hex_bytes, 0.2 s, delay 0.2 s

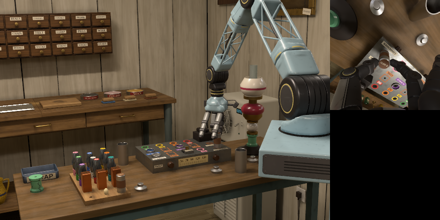R 235 533 1939, 1 100 -1, -46 0 -89, 29, tips 0 -30 176, 30 126 155, 0 22 180, -30 126 156. Base. Camera 669, -1 21 98, 100 3 0

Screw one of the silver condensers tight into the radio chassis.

7FB80A8018017FDD0CE88800800800800800800800800800800800800800800800
